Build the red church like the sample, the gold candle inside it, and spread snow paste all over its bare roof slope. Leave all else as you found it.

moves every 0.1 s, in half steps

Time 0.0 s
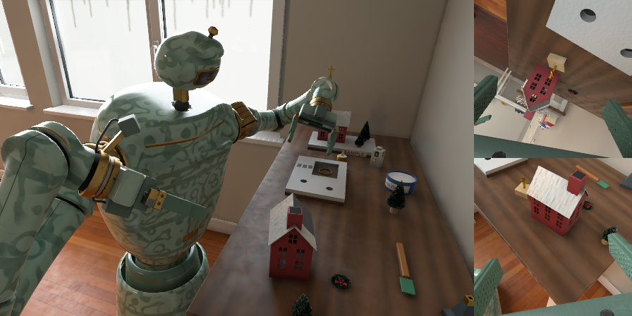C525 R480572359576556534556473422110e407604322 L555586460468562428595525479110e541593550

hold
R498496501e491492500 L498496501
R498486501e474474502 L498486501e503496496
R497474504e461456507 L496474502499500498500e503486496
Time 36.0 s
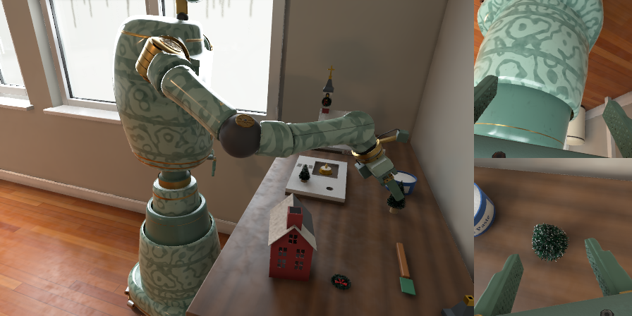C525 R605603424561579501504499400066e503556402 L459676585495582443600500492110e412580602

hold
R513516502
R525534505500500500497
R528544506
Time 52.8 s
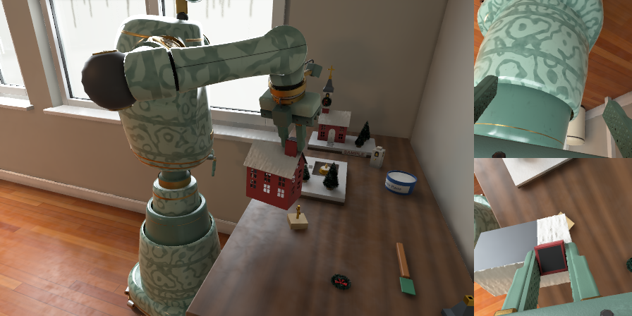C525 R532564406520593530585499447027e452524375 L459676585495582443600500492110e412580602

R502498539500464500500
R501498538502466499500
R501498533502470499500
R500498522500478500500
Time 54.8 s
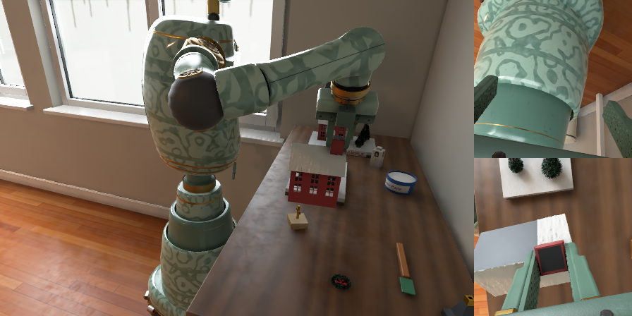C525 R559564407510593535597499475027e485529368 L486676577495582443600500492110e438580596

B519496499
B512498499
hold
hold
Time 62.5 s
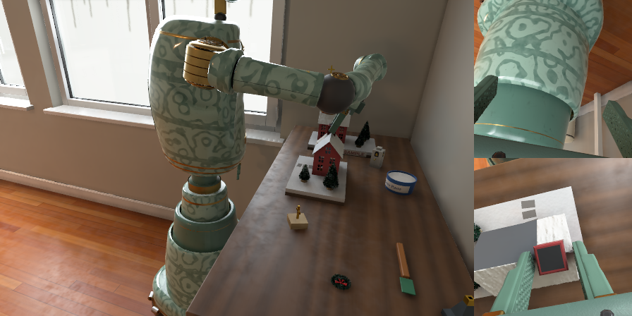C525 R582584489466593513535500594041e557538426 L490676576495582443600500491110e443579594

R504474498
R511450499500502500500
R518438509503510501500
R520444521506520503503
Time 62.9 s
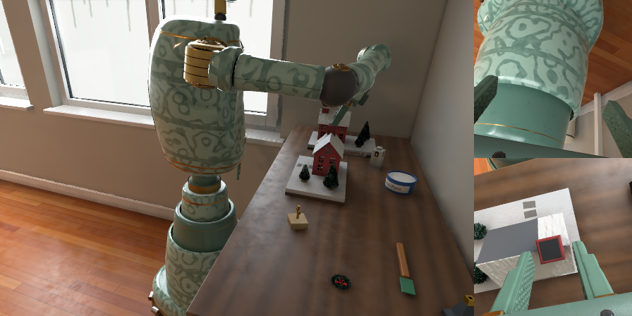C525 R584575490466593515538499593041e558533427 L490676576495582443600500491110e443579594

R524456528510528506500
R524468533513534507503e504512516
R524474537513536507500e502522517
R525476539512536505500
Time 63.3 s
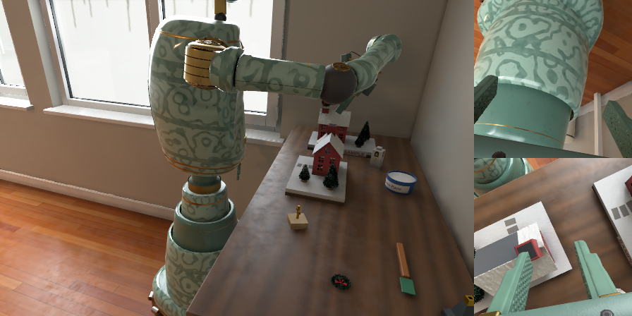C525 R589568497467590530558494581045e558534430 L490676576495582443600500491110e443580594

R525474539512536505500
R525474539513538507503
R527476540513538507500
R527476540513536504500
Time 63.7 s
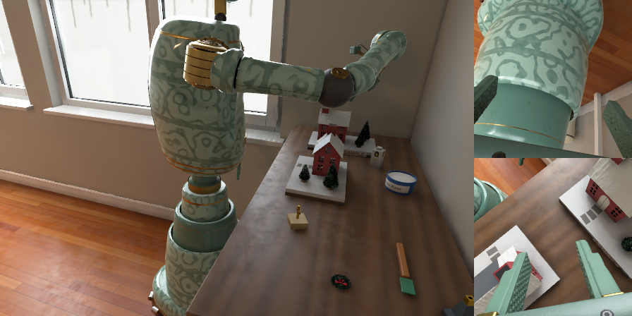C525 R595563505473585545577491563048e559537434 L490676576495582443600500491110e443580594

R527476540513536504500
R527474538512536505503
R528474537513538507500
R528474537514536506500
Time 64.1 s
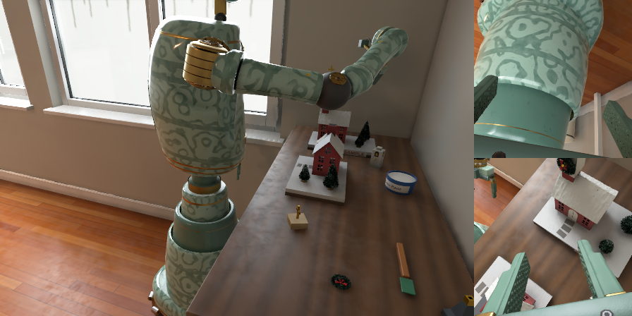C525 R600558512482580557590490543051e558540438 L490676576495582443600500491110e443580594

R528476537513536504500e497522524
R528476537512536505503
R529474539512538505500
R529474539513538507500
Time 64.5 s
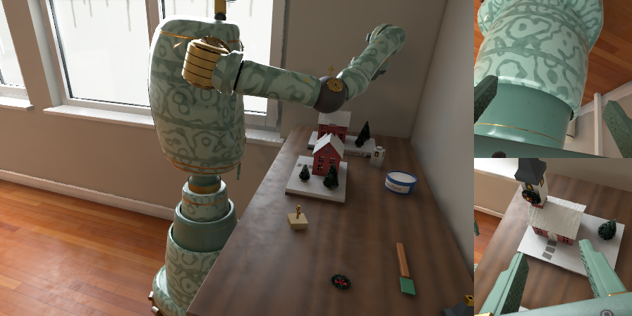C525 R607553521497573568599492513054e558543443 L490676576495582443600500491110e443579594

R529474534514536506500
R529474534513536504503
R528476533512536505500
R526478532512532505500
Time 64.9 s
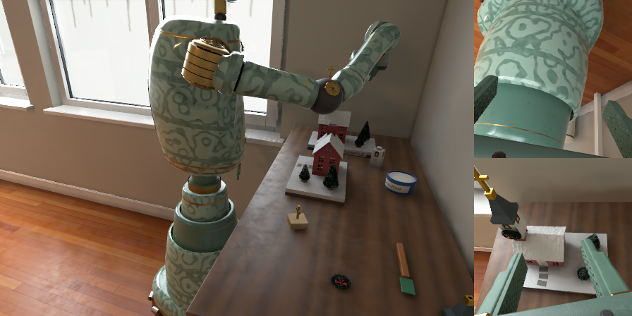C525 R613548528512567573599496487057e557545448 L490676576495582443600500491110e443579594

R519482524509526504500
R512488514505516502500
R506492508503510501500
R505496506503506501500
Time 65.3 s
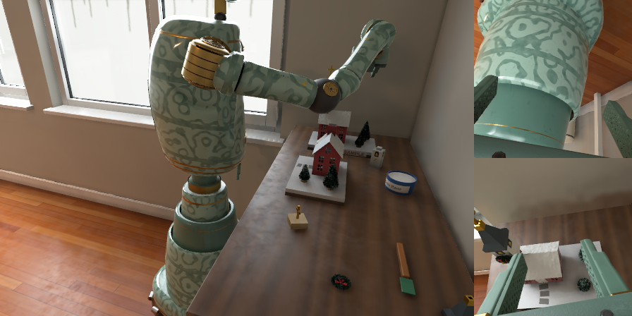C525 R616545531521564574596499473057e557545451 L490676576495582443600500491110e443579594

hold
hold
hold
hold
hold
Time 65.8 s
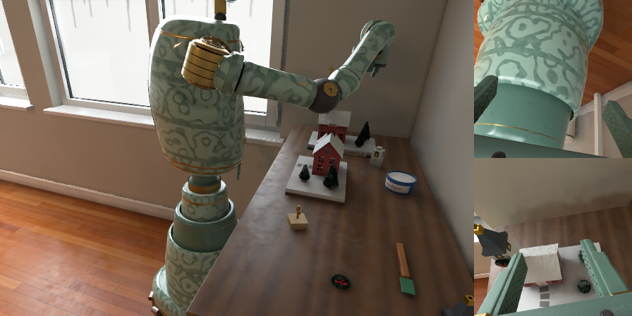C525 R617545532522563574596500472057e557546451 L490676576495582443600500491110e443579594

R504518487496506502500
R510540472493510504500
R515564456488516506500
R519582445483520507500e495524455
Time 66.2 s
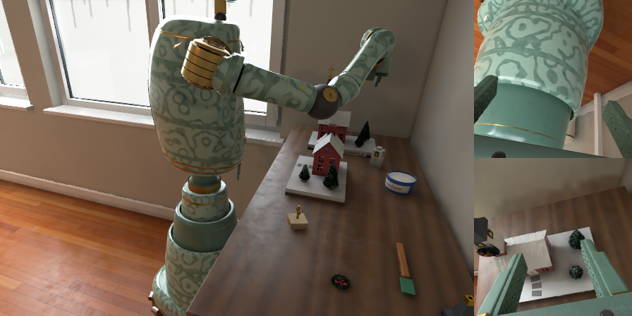C525 R619555525526569568593501464057e556549448 L490676576495582443600500491110e443579594

R520592438482522509500e492526454
R520594435482524509500e492520454
R520596435482524509500e492516459
R521596433482524509500e491516464
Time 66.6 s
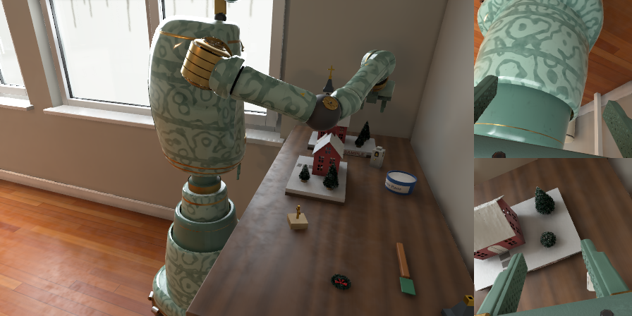C525 R623575512531578554586501449057e555553438 L490676576495582443600500491110e443580594

R521596433482524509500e493510470
R520592435482522509500
R518582443484520508500
R514570452486518507500e498502488
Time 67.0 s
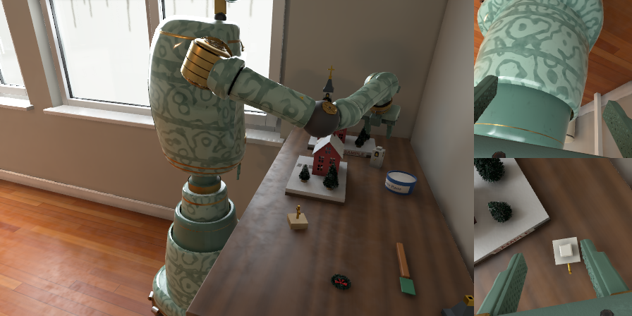C525 R627591500533585541578500437057e553556434 L490676576495582443600500491110e443580594

R509546466490512503500
R505526479495508503500
R501510493
R499502498498500501500
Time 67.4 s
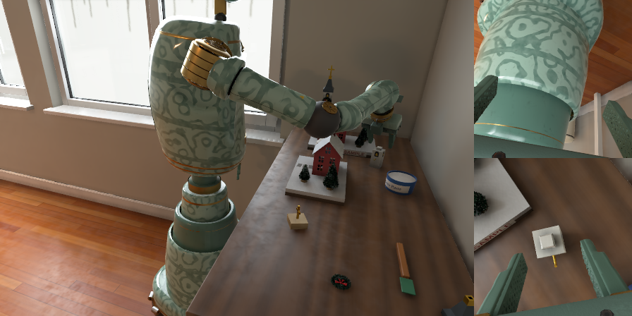C525 R628598495533588535574499432057e553556432 L490676576495582443600500491110e443580594

hold
hold
R506516511
R510534520500500500497
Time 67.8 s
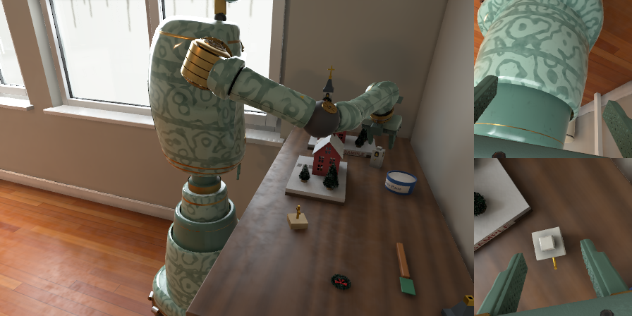C525 R629600496533588534574499433057e553556433 L490676576495582443600500491110e443580594

R512544523
R511544521502498499492
R508540516
R506532511
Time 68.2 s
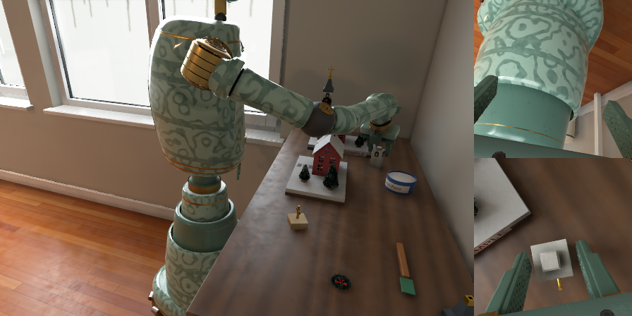C525 R631609500533588535575499433048e553559441 L490676576495582443600500491110e443580594

R503516505
hold
hold
R500500500500500500494
R500500500
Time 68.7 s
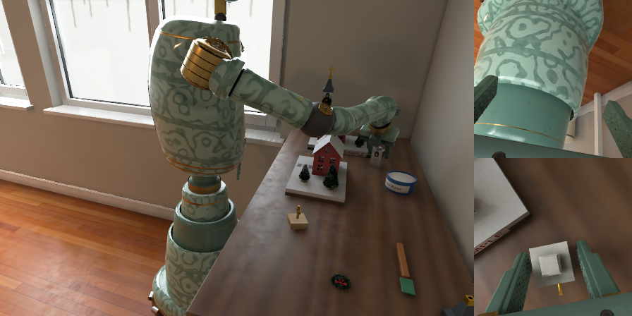C525 R631611500533588535574499433048e553559442 L490676576495582443600500491110e443580594

R500498500500500500494
hold
R500498500500500500494
hold
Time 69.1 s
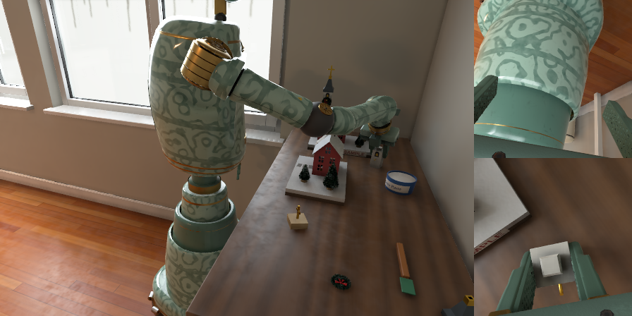C525 R631611500533588535574499433034e553559442 L490676576495582443600500491110e443580594

R500500500500500500494
hold
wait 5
R497476499
R495448498500502500500
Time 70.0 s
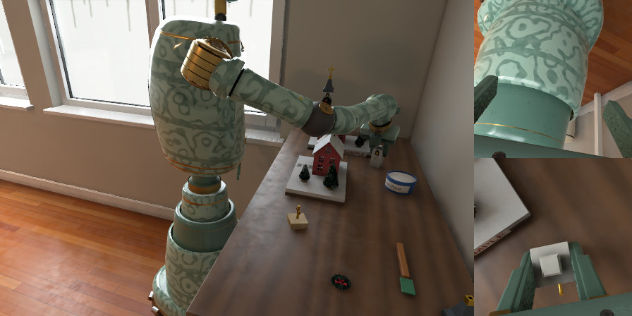C525 R631608500533588535574499433033e553559442 L490676576495582443600500491110e443580594

R487420498499508498500
R476406497500516500500e511458456
R466398495500522500500e512450453
R459398494501524502500e513440455
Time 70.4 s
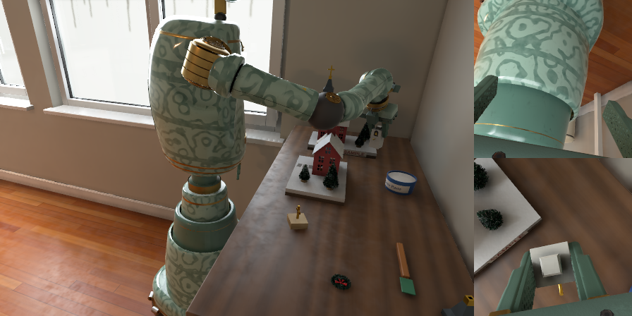C525 R626588500538587531566498424033e555551433 L490676576495582443600500491110e443579594

R456398494501524502500e512438462
R456400494499524503500e510436472
R450404495498526501500e508430476
R443412494500528500500e506428477
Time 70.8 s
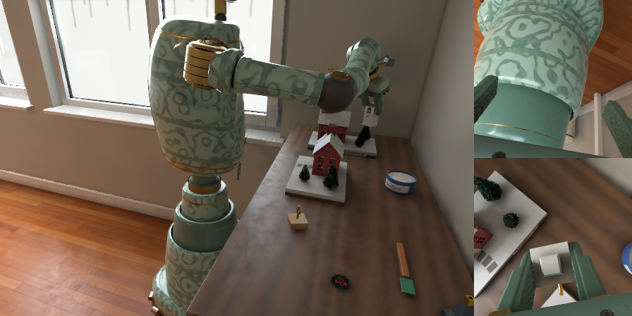C525 R616568499543587524551498414033e557538426 L490676576495582443600500491110e443580594

R442436492500532500500e502436481
R445464490501536502500e501446488
R445482490501538502500e500446496
R441492490498538501500e499442498
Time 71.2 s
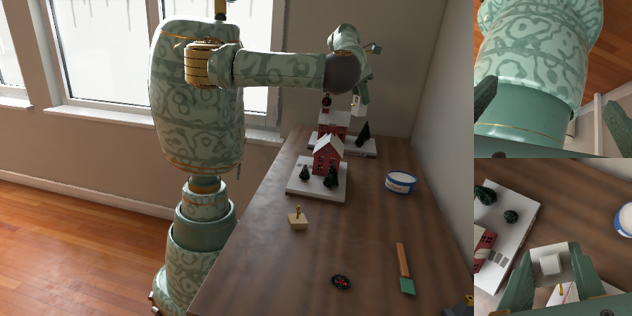C525 R605561497548587513527500404033e557526423 L490676576495582443600500491110e443580594

R436494490498538501500e498446501
R434498489500538500500e498450510
R434498489501538502500e498452513
R434500489501538502500e498458519
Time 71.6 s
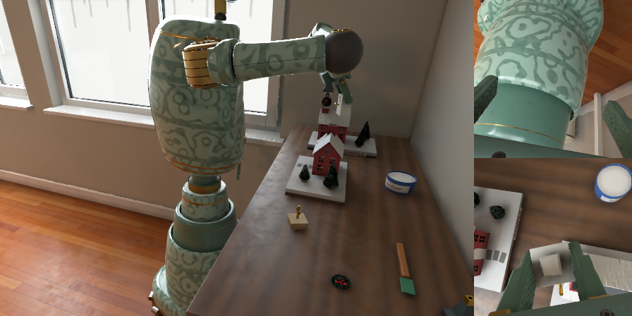C525 R591560495550587500501500400033e556515424 L490676576495582443600500491110e443579594

R434500489498540501500e499460525
R435500488498538501500e499460528
R439498491500534500500
R444498491501532502500
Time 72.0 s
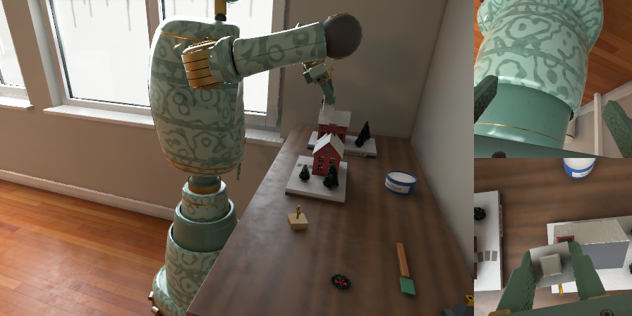C525 R578560494548587488475500403033e556508429 L490676576495582443600500491110e443580594

R459498494501524502500
R474498498498516501500
R487500500
R496500500500502500500
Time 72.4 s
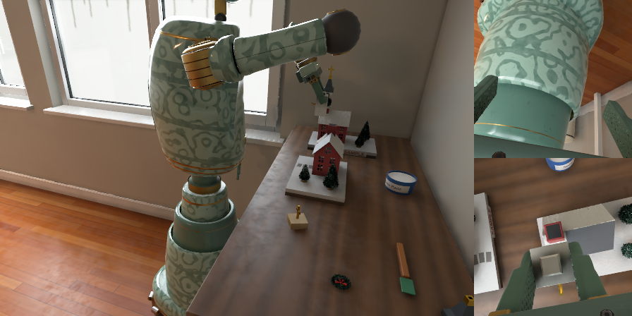C525 R573560493546587482465499406033e556506432 L490676576495582443600500491110e443580594

hold
hold
R517504493
R536512486501500502500
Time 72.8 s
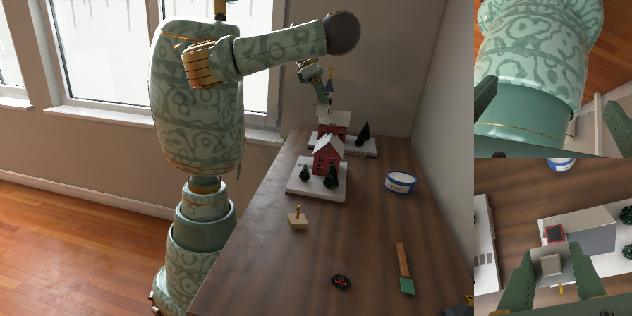C525 R574560493546587483465500406033e556506431 L490676576495582443600500491110e443580594

R549518481503500501500
R547520482
R529522487e498504488
R511522494e499500498
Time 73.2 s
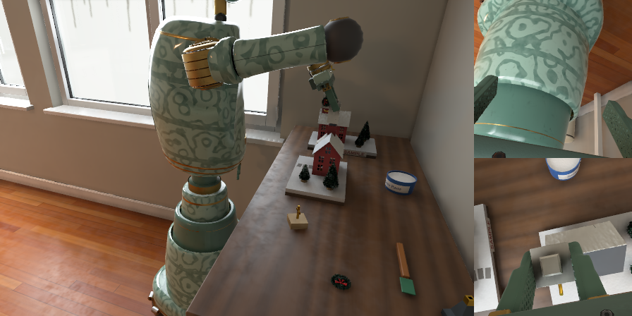C525 R583566489546587484465501406033e556510427 L490676576495582443600500491110e443580594

R502514499e500500500
hold
hold
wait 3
R500500500
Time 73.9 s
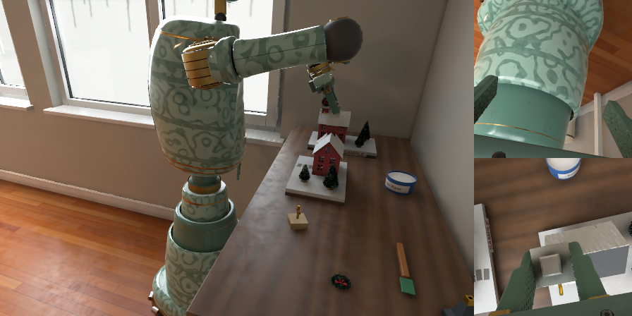C525 R584567489546587484465501406033e556510427 L490676576495582443600500491110e443580594

R500502500500498500500
R500506500
R500508500
R500508500
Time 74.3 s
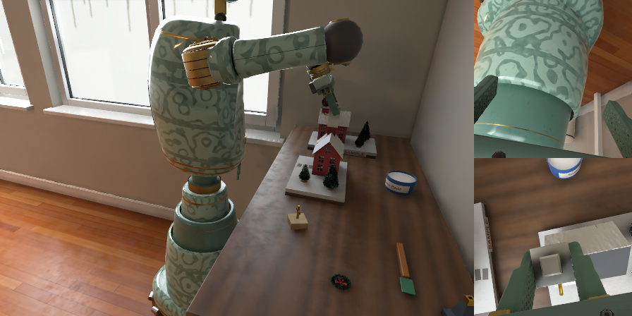C525 R584568489546587484466501406033e556510427 L490676576495582443600500491110e443580594

R500510500
R498510501
R498510501
R498510501
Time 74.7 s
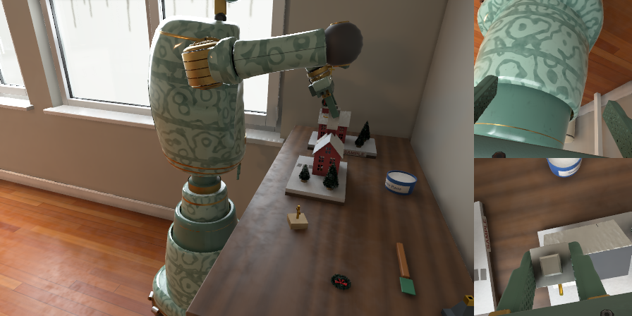C525 R584570489546587484466501406033e557512427 L490676576495582443600500491110e443580594

R499510498
R499506498
hold
R500500500
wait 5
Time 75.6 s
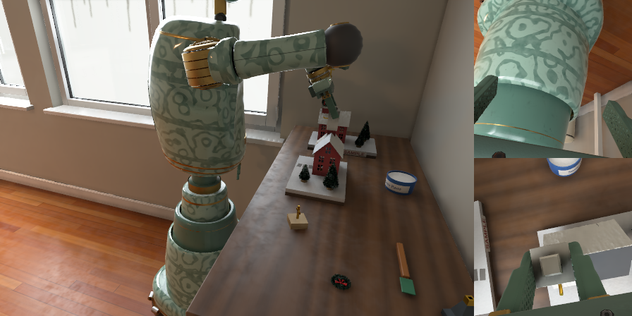C525 R584571489546587484466501406033e557512427 L490676576495582443600500491110e443580594

R499500498500500500514
hold
hold
hold
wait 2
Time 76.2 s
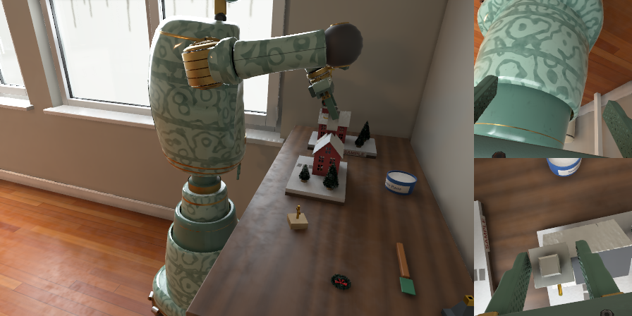C525 R584571489546587484466501406047e557512427 L490676576495582443600500491110e443580594

R494474501
R490448498
R491430473
R495428442501496497500
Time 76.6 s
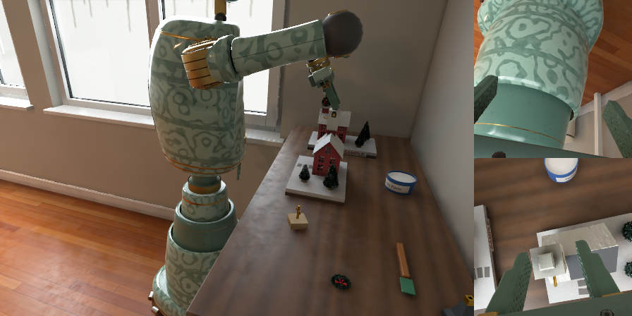C525 R582562487546587484466501406047e555507425 L490676576495582443600500491110e443580594

R501438416501494497500
R507452401499494498500
R509460396497496499500
R510462393498496496500
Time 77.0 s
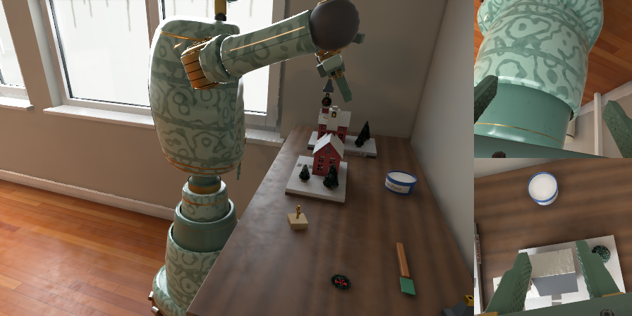C525 R583550465549586486470502404047e545502405 L490676576495582443600500491110e443580594

R510466393498494496500
R512470392498494496503
R512474392499494498500
R511478391499494498500
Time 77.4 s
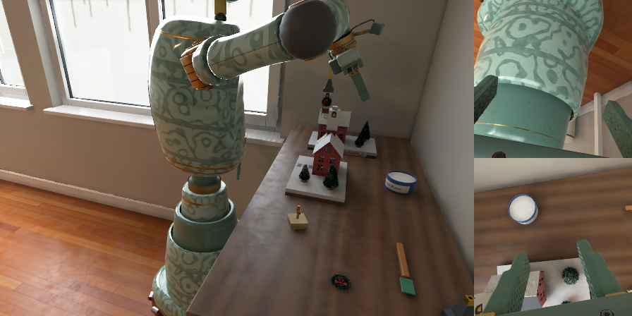C525 R585544443551585489475502403050e529504386 L490676576495582443600500491110e443580594

R510484389498494496500
R510490389498496496506
R510494389498496496500
R511498391498494496503
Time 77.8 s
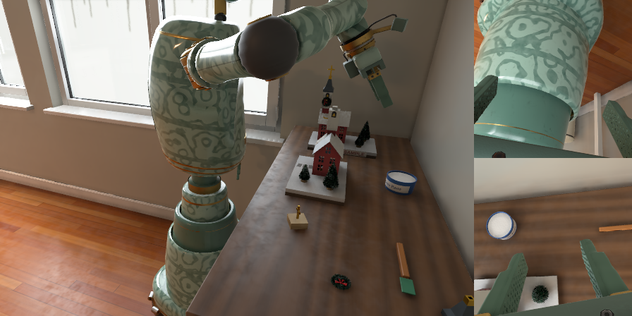C525 R587542419554584490479502402059e512510374 L490676576495582443600500491110e443580594

R512504388498494496500
R510510389498494496504
R510520393498494496500
R511530395499494498500
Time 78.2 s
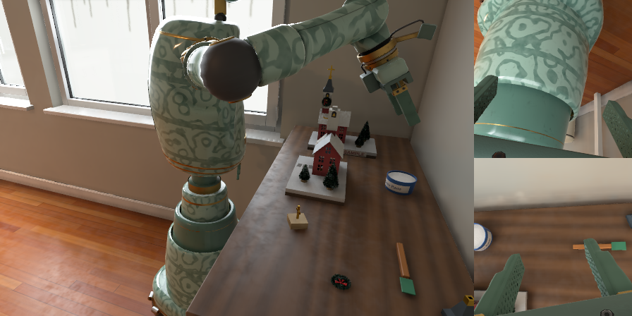C525 R589546396556583492484501401063e498517368 L490676576495582443600500491110e443580594

R511542400499496498500
R508552403498496496500
R508564410498496496500
R507572418499496498500
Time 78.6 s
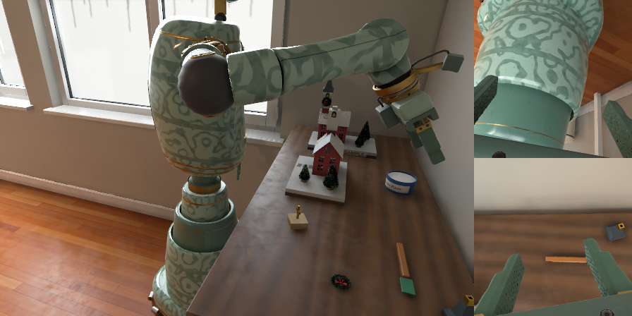C525 R590556378557582493487500401063e490523367 L490676576495582443600500491110e443580594

R508580424499496498500
R507586431
R505590436501498497500
R504592439501496497500
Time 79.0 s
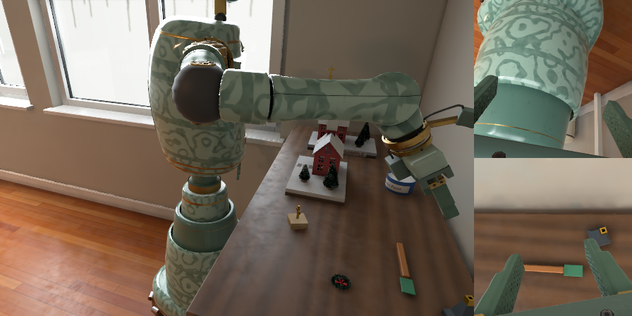C525 R591576361558581494490500401063e487526366 L490676576495582443600500491110e443580594

R506592438499496498500
R507592440499496498500
R507592440e533506503
R508590442499498498500e542512507
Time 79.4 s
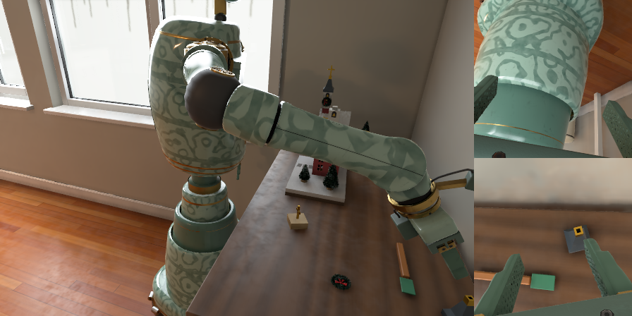C525 R592595348559581495492500400063e492528367 L490676576495582443600500491110e443580594

R508574446498498496500e542518507
R504564460
R502540474499498498500
R502522487
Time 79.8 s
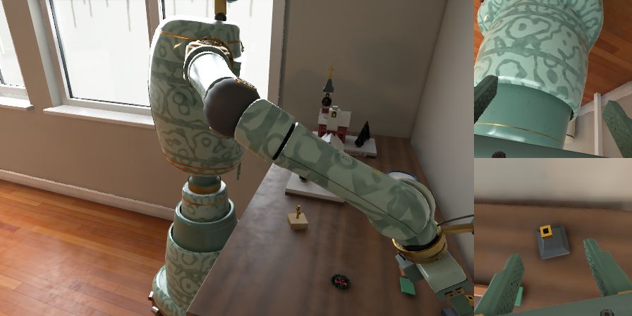C525 R592606339560580495494498400063e499532368 L490676576495582443600500491110e443580594

R503508496
hold
hold
hold
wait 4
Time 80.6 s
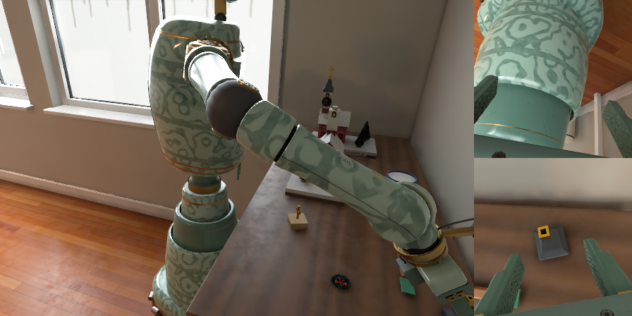C525 R592607339560580495494498400063e500533368 L490676576495582443600500491110e443580594

R513516502
R527532504500498500497
R531542504
R529540503500500500494
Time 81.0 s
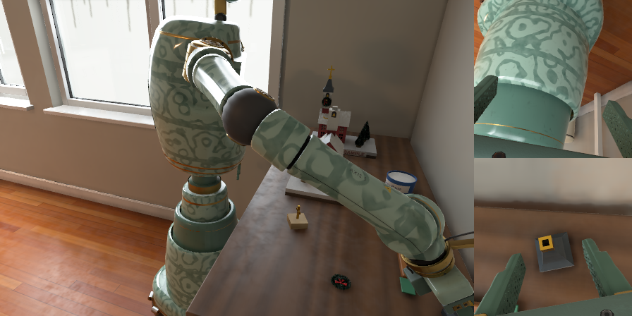C525 R597613340560580496495498400054e506536371 L490676576495582443600500491110e443580594

R519536502500500500500
R514528502
R507518501
hold
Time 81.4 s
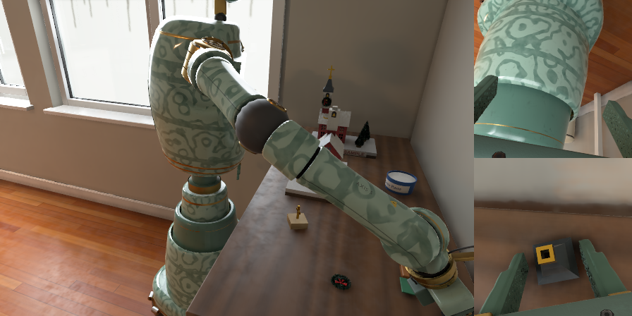C525 R600618340560580496495498400054e511541374 L490676576495582443600500491110e443580594

hold
hold
hold
R499500498500500500494
hold
